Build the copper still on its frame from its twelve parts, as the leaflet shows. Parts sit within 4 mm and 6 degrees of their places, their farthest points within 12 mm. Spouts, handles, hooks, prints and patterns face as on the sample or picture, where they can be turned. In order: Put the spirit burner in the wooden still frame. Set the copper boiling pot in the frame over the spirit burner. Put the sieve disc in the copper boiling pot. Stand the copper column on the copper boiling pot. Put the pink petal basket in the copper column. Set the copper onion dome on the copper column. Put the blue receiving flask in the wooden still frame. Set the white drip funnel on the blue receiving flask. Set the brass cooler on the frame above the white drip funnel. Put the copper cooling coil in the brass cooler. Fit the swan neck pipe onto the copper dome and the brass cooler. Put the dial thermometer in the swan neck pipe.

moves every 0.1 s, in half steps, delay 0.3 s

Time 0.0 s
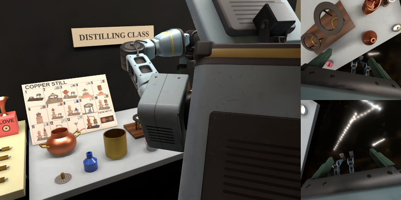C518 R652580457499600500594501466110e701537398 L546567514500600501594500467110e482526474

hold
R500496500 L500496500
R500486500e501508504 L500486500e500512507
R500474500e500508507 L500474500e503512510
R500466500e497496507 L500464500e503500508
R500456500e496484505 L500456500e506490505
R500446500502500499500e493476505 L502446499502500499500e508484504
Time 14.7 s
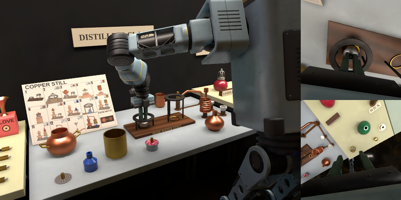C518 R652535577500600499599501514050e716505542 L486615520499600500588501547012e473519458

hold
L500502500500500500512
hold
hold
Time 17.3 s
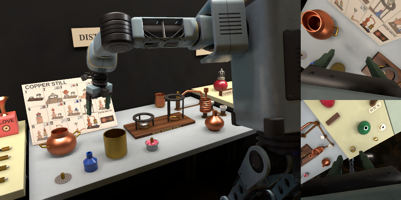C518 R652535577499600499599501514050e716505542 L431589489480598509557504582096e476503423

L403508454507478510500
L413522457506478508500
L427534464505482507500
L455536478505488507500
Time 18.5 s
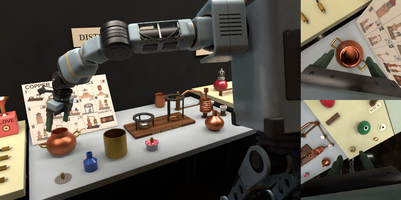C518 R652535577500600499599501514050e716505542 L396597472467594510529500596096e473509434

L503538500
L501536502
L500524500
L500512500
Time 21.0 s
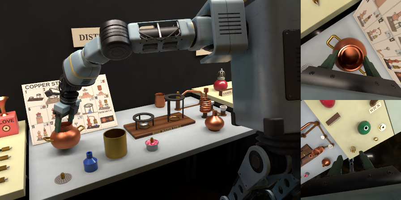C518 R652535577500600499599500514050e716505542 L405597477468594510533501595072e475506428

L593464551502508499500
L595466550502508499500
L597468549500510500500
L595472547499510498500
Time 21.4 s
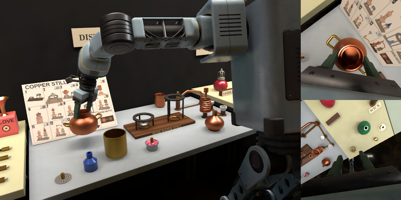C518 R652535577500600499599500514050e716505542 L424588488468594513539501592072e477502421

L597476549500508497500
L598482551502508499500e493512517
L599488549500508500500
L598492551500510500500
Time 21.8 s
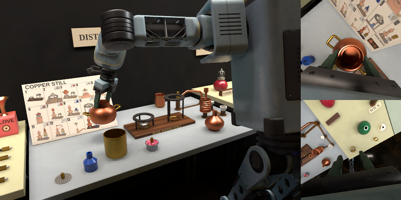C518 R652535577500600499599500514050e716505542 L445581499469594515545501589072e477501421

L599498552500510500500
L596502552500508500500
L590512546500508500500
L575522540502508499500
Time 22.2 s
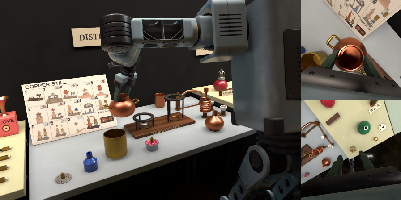C518 R652535577500600499599501514050e716505542 L466579510469594517550501586072e474504430

L549528524
L523526511499502498500
L508514504
L503502500500502500500
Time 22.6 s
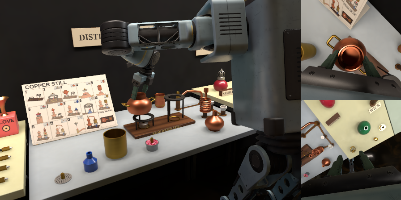C518 R652535577500600499599501514050e716505542 L484583520470594519555500583072e472509442

hold
L499498498
hold
L498504501
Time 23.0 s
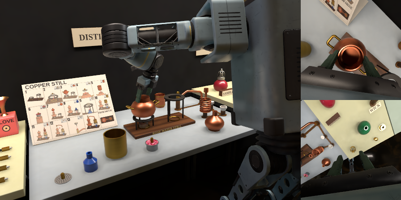C518 R652535577500600499599501514050e716505542 L486586521471594519556500583072e472509444

L498508501
L500510500
L500512500
L502512499
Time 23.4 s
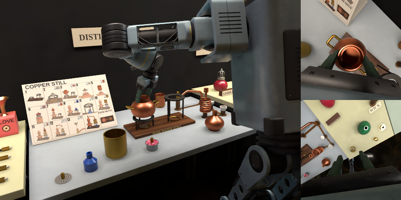C518 R652535577500600499599501514050e716505542 L485587521471594519556500583072e472510444

L500510497
hold
L500500500
hold
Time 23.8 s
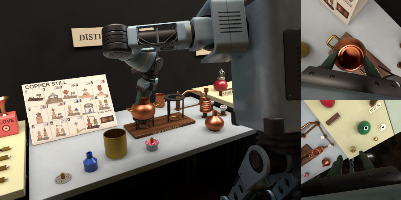C518 R652535577500600499599501514050e716505542 L485590521471594519556500583072e472510445

hold
L500502500500500500518
hold
hold
hold
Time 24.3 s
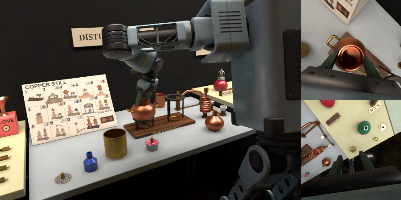C518 R652535577500600499599501514050e716505542 L485590521471594519556500583082e472510445

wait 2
L500488500
L499474498
L494460492
L487452482
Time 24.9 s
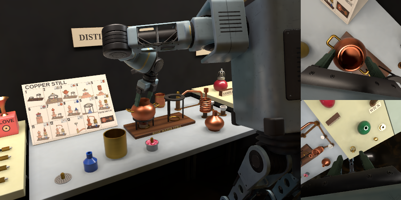C518 R652535577500600499599501514050e716505542 L485589521471594519556500583090e472510445

L468458459499498498500
L451472435498498497460e515478415
L443486420498500497460
L439496415498500497460
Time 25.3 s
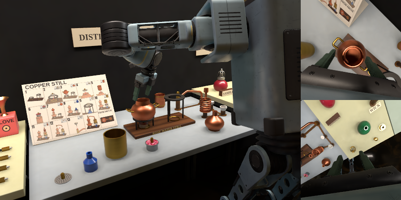C518 R652535577499600499599501514050e716505542 L482580516471594519555500583090e473506436

L435502416498498497472
L435508419498498497500
L434514422498500497500
L432520423498500497500e528486450
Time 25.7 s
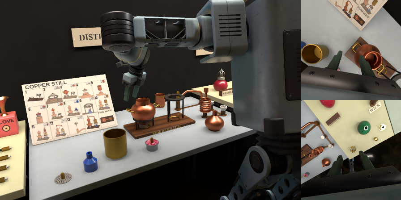C518 R652535577499600500599501514050e716505542 L469579498474595517555501584045e479500416

L431528424498498497500e522494462
L432534428498498497500e515494477
L435538426498500497500e511494485
L439538425498500497500e510500486
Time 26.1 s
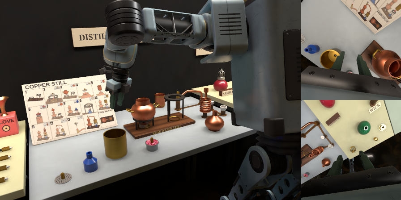C518 R652535577499600499599501514050e716505542 L454583481476596515555500584038e485496406

L443538420e508504487
L446538418498498497500e506506491
L446536418e504512492
L448538417496500498500e503520493
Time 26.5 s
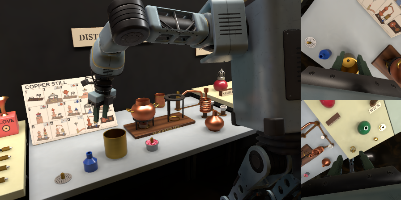C518 R652535577499600499599501514050e716505542 L441592464479597514554500584038e487496402

L449538416496500498500
L451538417498500497500
L451540417
L452542419499500498500
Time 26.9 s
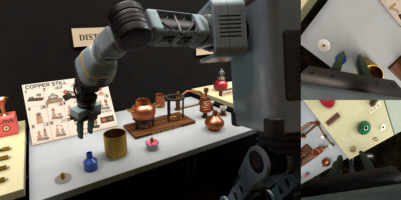C518 R652535577499600499599501514050e716505543 L429600445481598511554500584038e488500401

L455546427496500498500
L463546438496500498500
L476536460
L489526481
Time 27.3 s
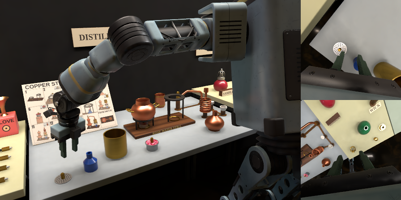C518 R652535577499600499599501514050e716505543 L419610428484598510554500584038e487511401

L495514493
hold
hold
hold
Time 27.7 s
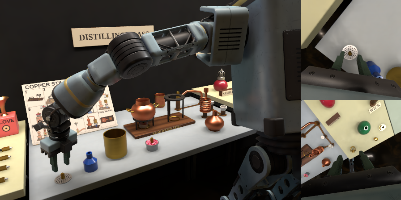C518 R652535577499600499599501514050e716505543 L416616422485598510554500584038e486517404

L502508499499498498500
L502520499
L502532499
L500540500e503542508
Re502500499 L500536500e506544505
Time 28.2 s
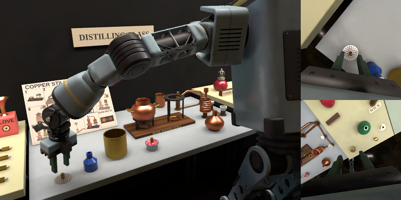C518 R652535577499600499599501514050e716505543 L416617422485598509553500585038e486519404

L502526499e505534504
L502512499
L500504500
hold
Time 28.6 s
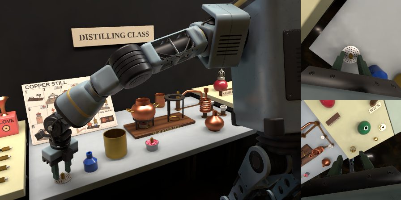C518 R652535577499600499599501514050e716505542 L417625422485599509553500585038e487527406

L498500501500500500462
hold
hold
hold
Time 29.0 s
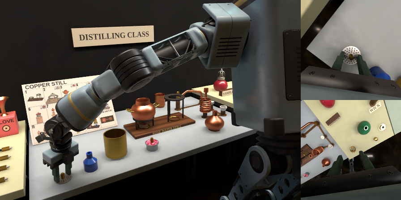C518 R652535577500600499599501514050e716505542 L417626422485599509553500585034e487528406

hold
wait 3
L501486502e505496489
L502470503e509486481
L509448509e506464474
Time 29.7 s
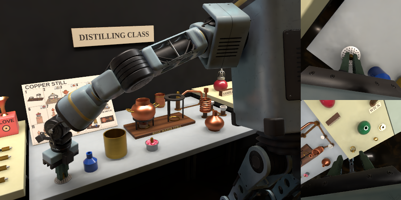C518 R652535577500600499599501514050e716505542 L417626422485599509553500585011e487528406

L515430521
L526420543
L535426556
L542432569
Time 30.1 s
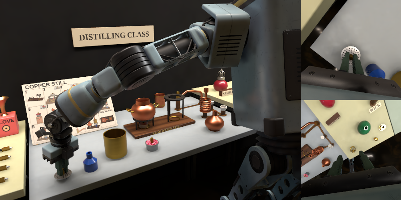C518 R652535577500600499599500514050e716505542 L418617423485598509553500585011e489520400

L546440575
L550448580
L550452580500502497500
L551454582
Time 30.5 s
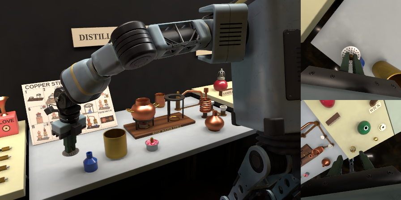C518 R652535577500600499599501514050e716505542 L425601436484598509553501585011e490506397

L551458582
L554460582
L554460582
L557464582
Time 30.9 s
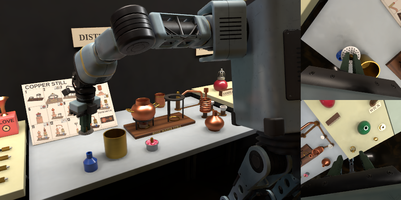C518 R652535577500600499599500514050e716505542 L436590454485598509553501585011e489499399

L559470583e481504528
L561476585e477510534
L562478583e475512540
L564482582e472514550
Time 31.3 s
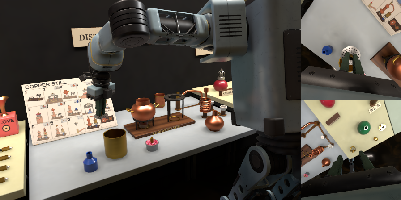C518 R652535577500600499599501514050e716505542 L448582472485598509553501585011e485498404

L567486583e471516555
L567488583
L568490582
L567494580
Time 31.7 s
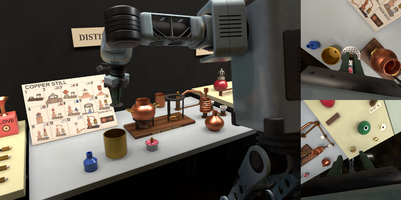C518 R652535577500600499599501514050e716505542 L462578491485598509553500585011e479501415

L566500578
L560512573
L553522563
L534528540
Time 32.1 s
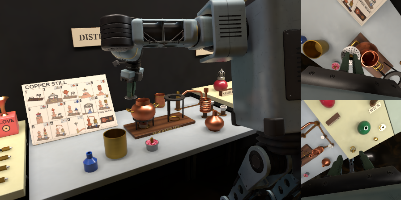C518 R652535577500600499599500514050e716505542 L476576509485598509553500585011e473505432

L513526515
L502516503
hold
hold
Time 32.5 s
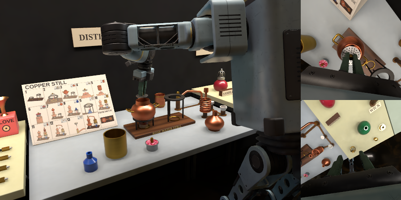C518 R652535577500600499599501514050e716505542 L486581520485598509553500585011e472509444

hold
L500504500
L500510500500500503500
L500518500
L500522500
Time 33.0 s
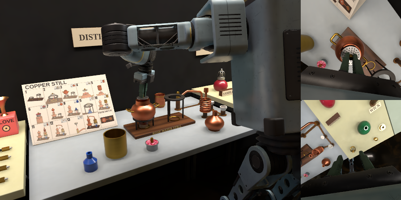C518 R652535577500600499599501514050e716505542 L486582521485598510553500585011e472509444

L500522500
L499520498
L499516498
L500512500
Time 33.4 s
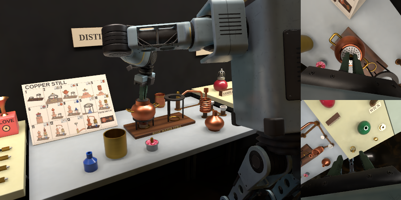C518 R652535577500600499599501514050e716505542 L486586521484598509553501585011e472510446

L500508500
hold
hold
L500502500500500500511
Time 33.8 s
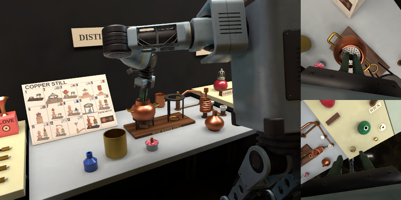C518 R652535577500600499599501514050e716505542 L486589521484598509553501585011e472510446

hold
L500500500
hold
hold
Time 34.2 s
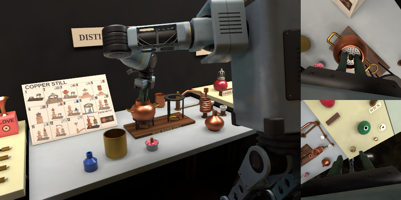C518 R652535577500600499599501514050e716505542 L486590520484598509553501585022e472510446

hold
L500488500
L501472502500502500500
L501456509501504502500
L505448521502506503500
L516450550505510504500
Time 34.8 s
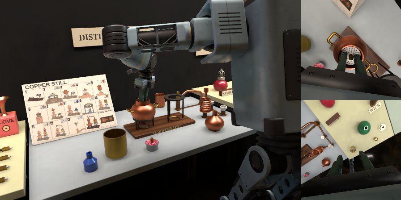C518 R652535577500600499599501514050e716505542 L486588521484598510553501585022e472510446

L524460579506514505540
L529478595507516507540
L532492603507516507540e510516589
L532506603507516507540e517510596
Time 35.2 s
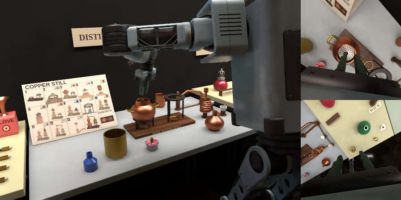C518 R652535577500600500599501514050e716505542 L488577528482597513558499581022e472511452

L531514601509516509540e522514590
L531522601509516509529
L531526601509516506500
L528528601509516506500
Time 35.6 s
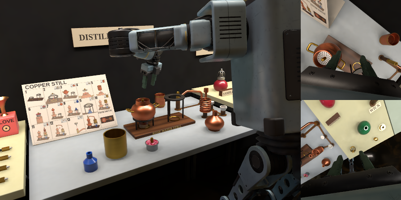C518 R652535577500600499599500514050e716505542 L495576551479596521568499573073e475514472

L527530599510516507500
L525532600510516507500e545520573
L525534600509516509500e550518573
L524534599509516509500e555522569
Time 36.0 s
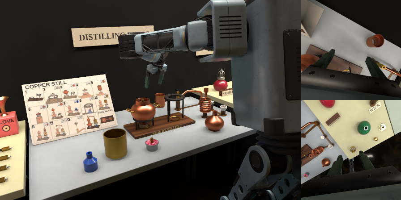C518 R652535577500600499599500514050e716505542 L501582573477593529576499565094e483520490

L523540597509516506500e560526563
L519544585509514506500
L517550569509514506500
L509544540506510505500
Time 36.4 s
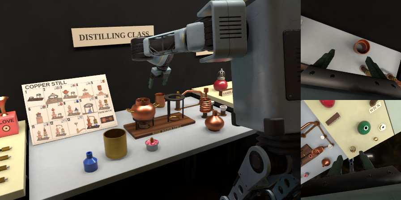C518 R652535577500600499599500514050e716505543 L506589595476590537584500555094e495524505

L503530518504506502500
L499518506
hold
hold
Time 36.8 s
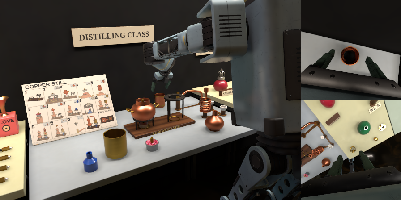C518 R652535577500600499599501514050e716505543 L509598607476587543588501547094e504530512

hold
L499512498
L497526500
L500540500
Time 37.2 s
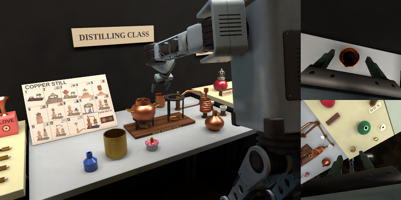C518 R652535577500600499599501514050e716505542 L509600608476587544588500547094e505530512

L500548500
L500542500501500502500
L500530500
L500516500
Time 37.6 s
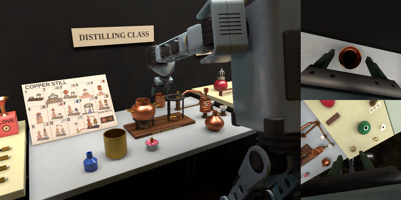C518 R652535577500600499599501514050e716505542 L509607608476587544588500547094e507534513

hold
hold
L500500500500500500460
L500500500500500500460
